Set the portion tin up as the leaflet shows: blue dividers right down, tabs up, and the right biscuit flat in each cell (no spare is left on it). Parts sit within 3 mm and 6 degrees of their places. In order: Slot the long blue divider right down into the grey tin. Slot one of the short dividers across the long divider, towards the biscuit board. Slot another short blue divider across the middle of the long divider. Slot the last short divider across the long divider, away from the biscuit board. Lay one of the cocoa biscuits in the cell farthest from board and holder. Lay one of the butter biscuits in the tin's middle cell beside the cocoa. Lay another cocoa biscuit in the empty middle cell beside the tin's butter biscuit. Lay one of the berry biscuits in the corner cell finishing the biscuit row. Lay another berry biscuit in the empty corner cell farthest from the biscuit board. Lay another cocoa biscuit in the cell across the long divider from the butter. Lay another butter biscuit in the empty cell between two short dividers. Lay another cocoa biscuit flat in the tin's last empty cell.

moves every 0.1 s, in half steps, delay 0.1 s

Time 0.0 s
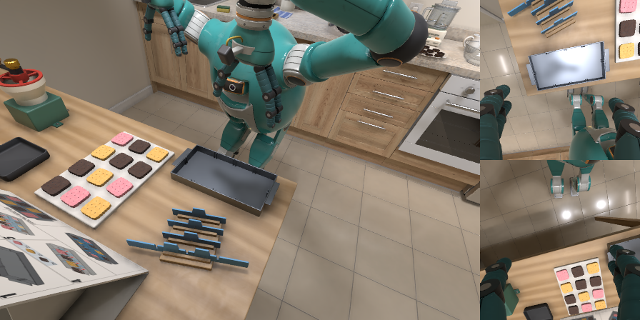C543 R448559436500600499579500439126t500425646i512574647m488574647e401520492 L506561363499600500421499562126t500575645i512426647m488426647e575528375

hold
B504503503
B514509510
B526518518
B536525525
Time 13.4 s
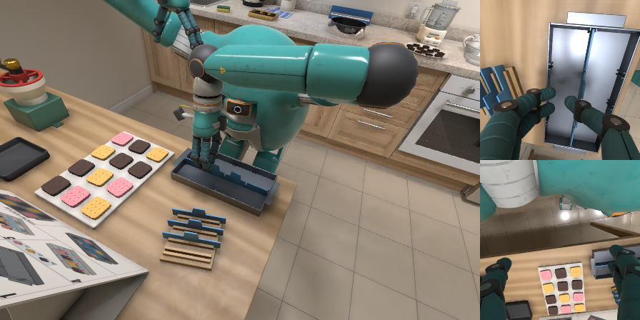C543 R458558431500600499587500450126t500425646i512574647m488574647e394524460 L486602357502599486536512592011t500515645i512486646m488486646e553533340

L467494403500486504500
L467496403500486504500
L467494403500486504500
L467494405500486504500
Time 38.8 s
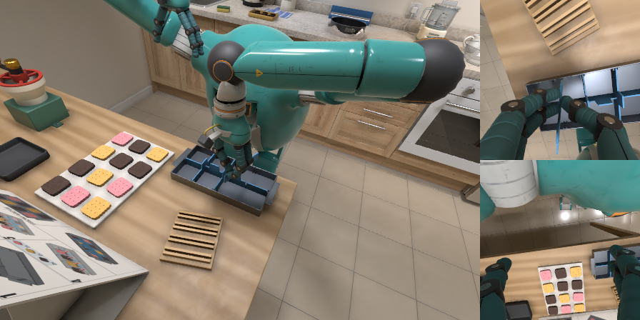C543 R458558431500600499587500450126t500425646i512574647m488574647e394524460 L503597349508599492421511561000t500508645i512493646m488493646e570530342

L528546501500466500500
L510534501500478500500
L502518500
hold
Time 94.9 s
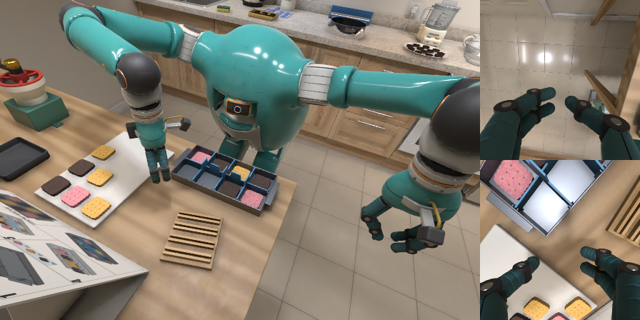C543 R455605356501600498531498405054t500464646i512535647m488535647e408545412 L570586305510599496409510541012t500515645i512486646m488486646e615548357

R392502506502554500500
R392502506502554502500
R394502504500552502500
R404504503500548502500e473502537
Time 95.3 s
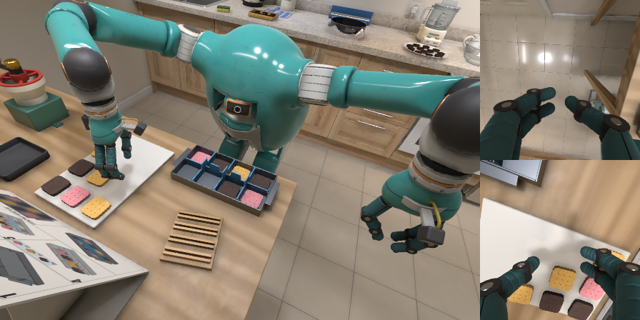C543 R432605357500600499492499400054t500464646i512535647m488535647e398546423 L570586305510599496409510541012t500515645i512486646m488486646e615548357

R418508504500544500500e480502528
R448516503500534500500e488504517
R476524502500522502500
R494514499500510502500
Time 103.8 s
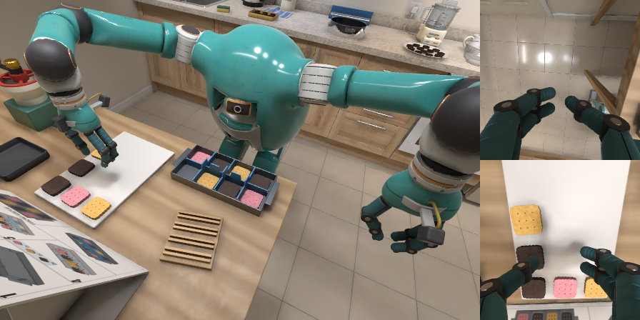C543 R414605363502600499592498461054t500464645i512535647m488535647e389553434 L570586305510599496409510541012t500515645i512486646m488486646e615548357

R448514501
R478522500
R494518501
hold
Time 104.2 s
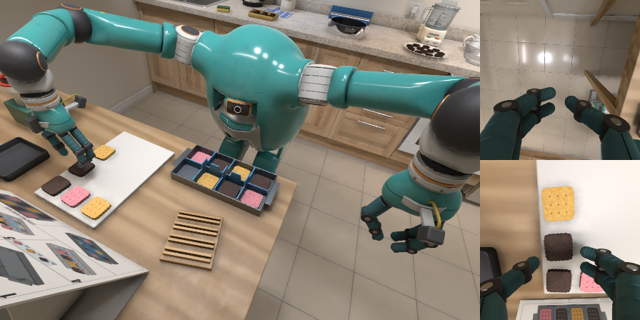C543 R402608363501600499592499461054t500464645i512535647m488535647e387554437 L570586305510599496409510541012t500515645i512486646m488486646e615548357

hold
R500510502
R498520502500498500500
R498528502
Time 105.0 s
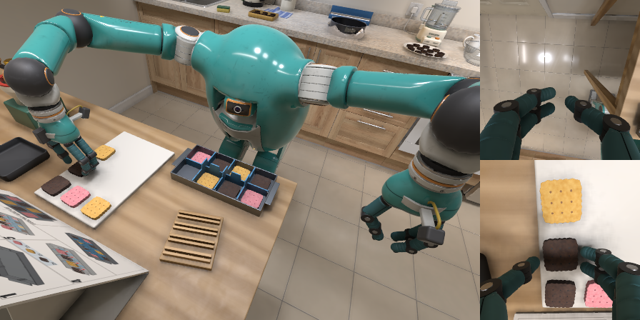C543 R402615363501600499593499463054t500464645i512535647m488535647e386557437 L570586305510599496409510541012t500515645i512486646m488486646e615548357

hold
R500502500
hold
Rt500504500i500496500m500496500
R500504500t500505500i500495500m500495500
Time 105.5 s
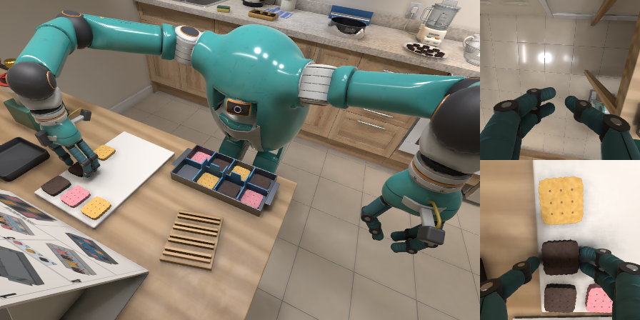C543 R402616363501600499593499462053t500464645i512535646m488535646e386558437 L570586305510599496409510541012t500515645i512486646m488486646e615548357

Rt500505500
Rt500501500i500495500m500495500
R498502500t500501500i500499500m500499500
R498490500t500505499i500497500m500497500
R500472500t500509498i500495499m500495499
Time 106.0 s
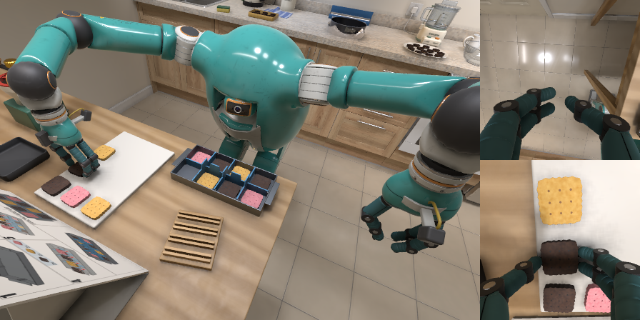C543 R402616363501600499593498463048t500467646i512532647m488532647e386558437 L570586305510599496409510541012t500515645i512486646m488486646e615548357

R518458500t500510498i500493499m500494499
R540456502i500492499m500493499
R570470502e513474487
R593486504502502500500
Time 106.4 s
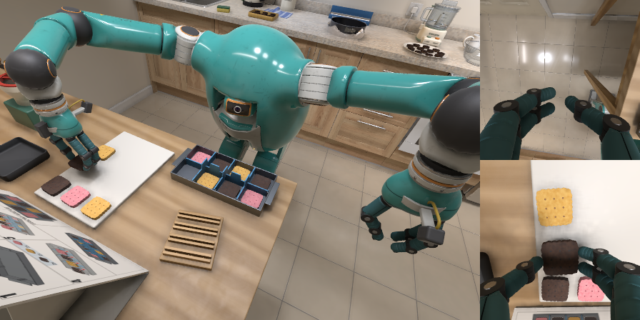C543 R406609364501600499593499462046t500469645i512532647m488532647e387555437 L570586305510599496409510541012t500515645i512486646m488486646e615548357

R605494504
R607494504
R605494504
R605494504500502498500
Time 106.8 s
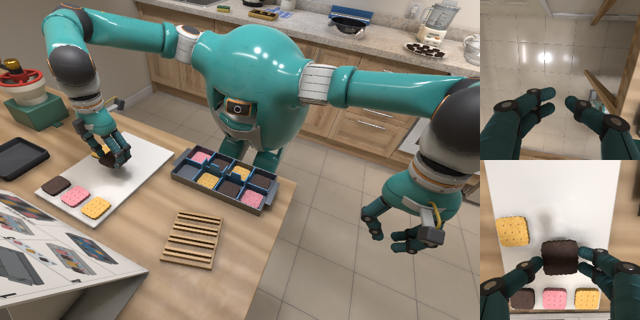C543 R427607365501600500592499462046t500469645i512531647m488531647e391552430 L570586305510599496409510541012t500515645i512486646m488486646e615548357

R605494504e534486457
R605494504500502500500e542484452
R605496504e548484449
R603496505e550486451
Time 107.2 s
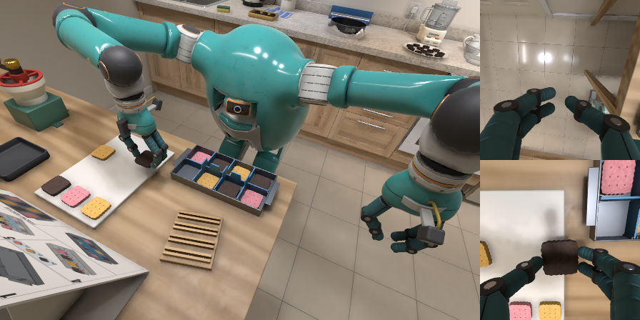C543 R450606366501600500592499460046t500469645i512531647m488531647e398549421 L570586305510599496409510541012t500515645i512486646m488486646e615548357

R593496504
R577500503500502498500
R548508502
R524518502
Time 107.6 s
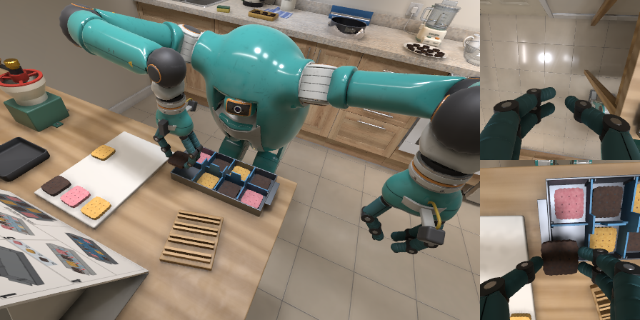C543 R470605366501600500592499460046t500469645i512531647m488531647e408547411 L570586305510599496409510541012t500515645i512486646m488486646e615548357

R508516501
hold
hold
hold
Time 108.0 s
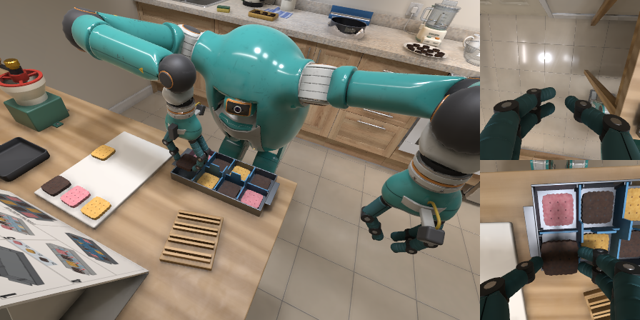C543 R473608367501600500591499459046t500469645i512531647m488531647e410548409 L570586305510599496409510541012t500515645i512486646m488486646e615548357

R498508500498500500500
R498518500
R498524500
R500522500
hold
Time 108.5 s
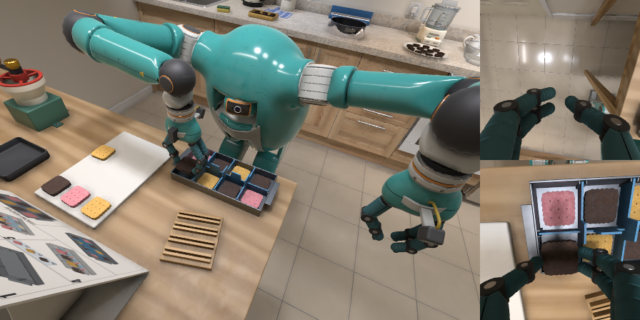C543 R472611367501600499591499459046t500469645i512531647m488531647e409550409 L570586305510599496409510541012t500515645i512486646m488486646e615548357

R500504500
hold
hold
Rt500492500i500506500m500506500
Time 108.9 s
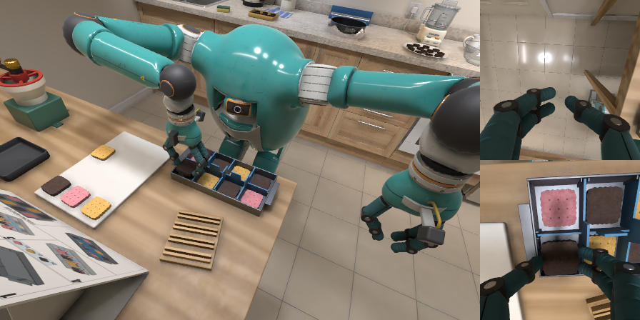C543 R472612367501600499591499459046t500469645i512531647m488531647e409551409 L570586305510599496409510541012t500515645i512486646m488486646e615548357

Rt500491501i500507501m500507501
Rt500490501i500507501m500507501
Rt500492500i500507501m500507501
Rt500498500m500506500
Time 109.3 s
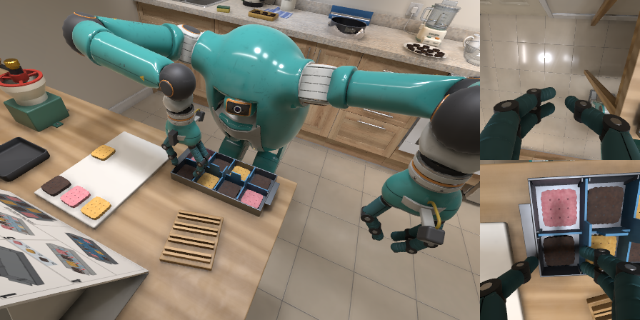C543 R472612367501600499591499459057t500461646i512534647m488536647e409551409 L570586305510599496409510541012t500515645i512486646m488486646e615548357

Rt500501499i500504499m500502499
Rt500505499i500501499m500499499
Rt500506499i500499499
Rt500502500
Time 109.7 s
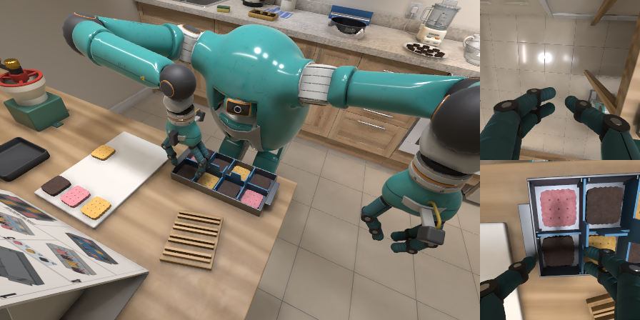C543 R472613367501600499591499459063t500460645i512540647m488540647e409551409 L570586305510599496409510541012t500515645i512486646m488486646e615548357

Rt500499500
Rt500497500
hold
R500498500t500495500i500504500m500504500 Lt500505500i500495500m500495500
R500488500t500491501i500509500m500509500 Lt500513500i500486500m500487500
R502472500 Lt500518500i500482500m500482500
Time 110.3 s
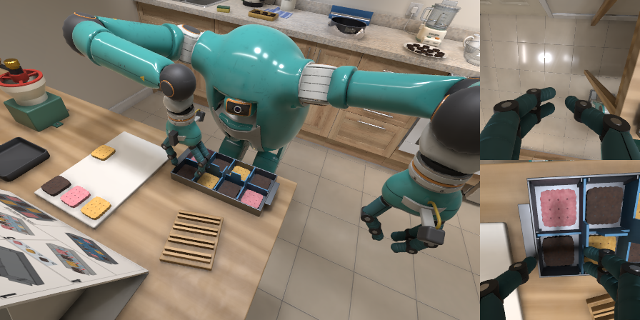C543 R472612367501600499591499459063t500459645i512540647m488540647e409551409 L570586305510599496409510541014t500516645i512485646m488485646e615548357

R506454501e507472505
R514440503t500498500e514460505 Li500492500
R535432509
R553428513
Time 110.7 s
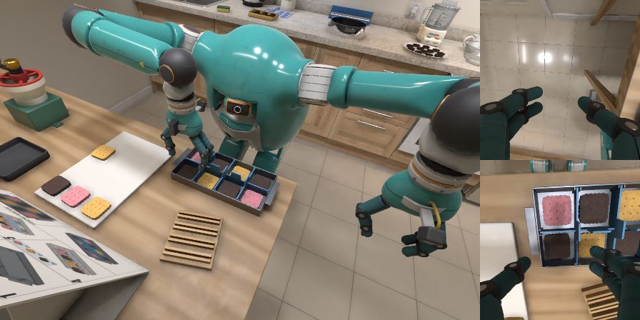C543 R474603367501600499591498459079t500452646i512548647m488548647e411545410 L570586305510599496409510541048t500533645i512468646m488468646e615548357

R560428517
R560430517500502500500
R554438515
R545448512
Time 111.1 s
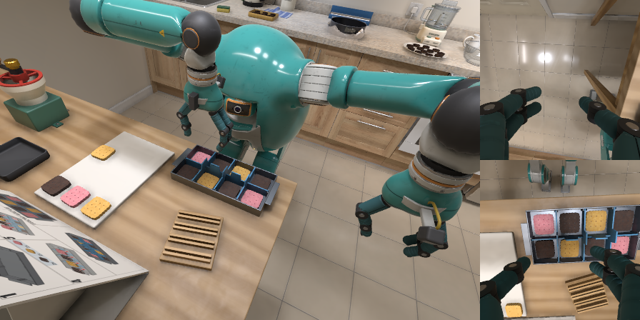C543 R486588370501600499591499459079t500451646i512548647m488548647e420537407 L570586305510599496409510541049t500534645i512467646m488467646e615548357

R531462509
R521476506e518480502
R510488503
hold
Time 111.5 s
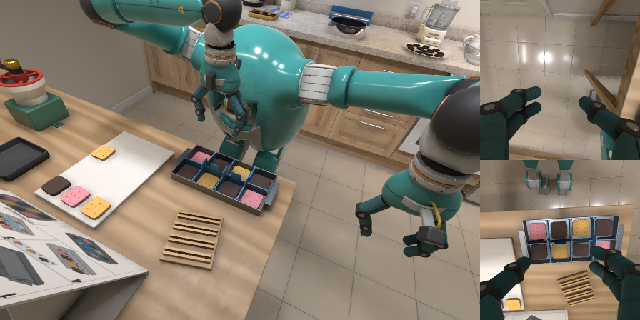C543 R493580373501600499591499459080t500451646i512548647m488548647e426531407 L570586305510599496409510541049t500534645i512467646m488467646e615548357

hold
hold
R498514502500500504500t500492500i500508500m500508500
R499530506503498510500t500483500i500516500m500516500
R499552510507498515500t500477500i500523500m500523500
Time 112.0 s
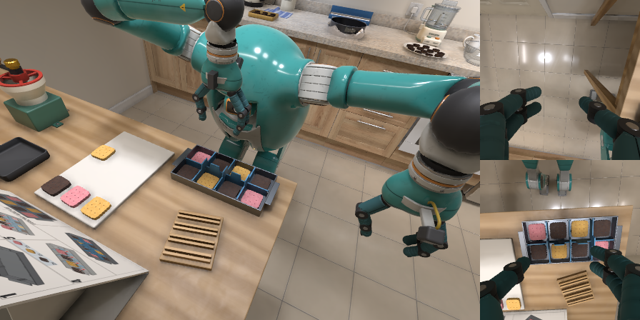C543 R493580373500600499591500459083t500450646i512550647m488550647e427531407 L570586305510599496409510541049t500534645i512467646m488467646e615548357

R499566514510500519500t500481500i500514501m500514501
R497574516510500523500t500489499i500511500m500510500
R497572516510500521500e534518477
R499554510507498515500t500500499m500503499
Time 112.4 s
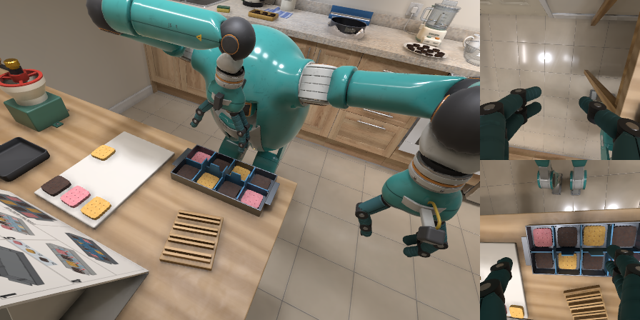C543 R493593376486599505590515460126t500425646i512572647m488571647e432535402 L570586305510599496409510541049t500534645i512467646m488467646e615548357

R500534504505498510500
R500518502503500506500
hold
hold
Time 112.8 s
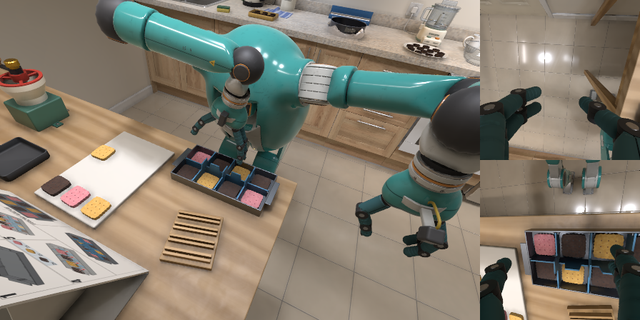C543 R493602377478597510589524461126t500425645i512575647m488574646e436538399 L570586305510599496409510541049t500534645i512467646m488467646e615548357

hold
R502510500
R504524500
R504532500
R502534500
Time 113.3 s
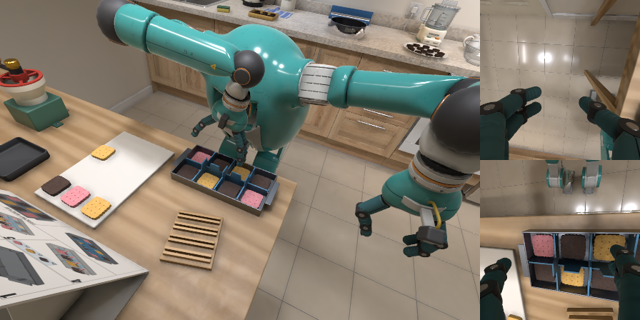C543 R493604377478597510589524461126t500425645i512575647m488574646e436539399 L570586305510599496409510541049t500534645i512467646m488467646e615548357

R500530500
R500526500
R500514500
hold
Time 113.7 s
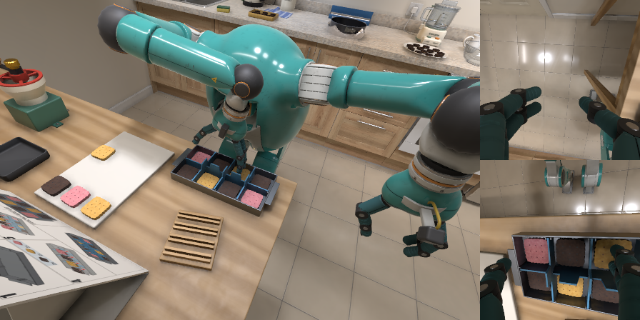C543 R493611377478597510589524461126t500425645i512575647m488574646e436542397 L570586305510599496409510541049t500534645i512467646m488467646e615548357

R500500500
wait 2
R500504500
R500508500500502500500
R500512502
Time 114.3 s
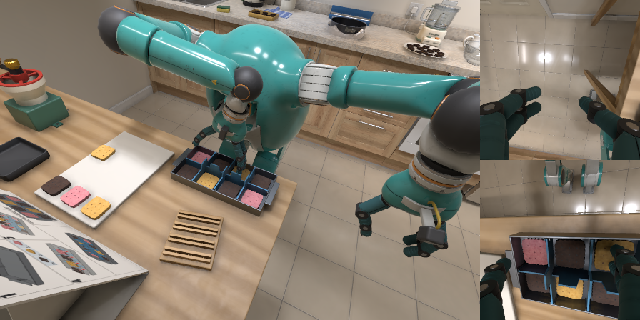C543 R493611377478597509589524461126t500425645i512575647m488574646e436543397 L570586305510599496409510541049t500534645i512467646m488467646e615548357

R500510502
R500500500i500499499
hold
hold
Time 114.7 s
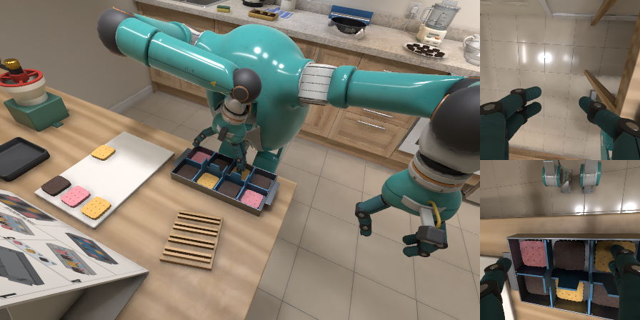C543 R493612377479597509589523460126t500425645i512574647m488574646e436544397 L570586305510599496409510541049t500534645i512467646m488467646e615548357

hold
Ri500501500
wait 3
R500502498
R500504496
